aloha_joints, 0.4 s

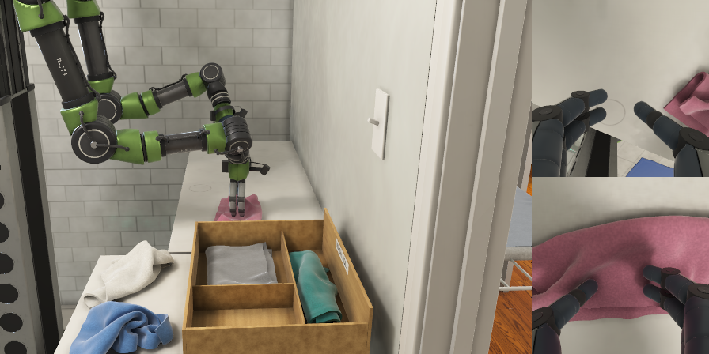R joints -11 9 86 38 -82 107, 522 -63 28, 0 0 -100, -12 -99 0, 50, tips 0 -34 146, 12 33 147, -12 33 146. L joints 6 -1 112 40 -94 117, 481 189 118, 2 -3 -100, 42 -91 4, 29, tips 0 24 145, 12 -23 146, -12 -23 147. Torso joints 706. Base. Camera 494 -1484 602, 7 94 -32, 100 -7 1
[0.109, -0.011, 1.947, 0.691, -1.632, 2.047, 0.23, 0.000, 0.024, 0.145, 0.012, -0.023, 0.146, -0.012, -0.023, 0.147, -0.200, 0.157, 1.492, 0.662, -1.428, 1.870, 0.39, 0.000, -0.034, 0.146, 0.012, 0.033, 0.147, -0.012, 0.033, 0.146, 0.706, 0.000, 0.000, 0.000]

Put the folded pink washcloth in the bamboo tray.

[0.109, -0.011, 1.947, 0.691, -1.632, 2.047, 0.23, 0.000, 0.024, 0.145, 0.012, -0.023, 0.146, -0.012, -0.023, 0.146, -0.199, 0.158, 1.473, 0.665, -1.413, 1.857, 0.39, 0.000, -0.034, 0.145, 0.012, 0.033, 0.147, -0.012, 0.033, 0.146, 0.706, 0.000, 0.000, 0.000]
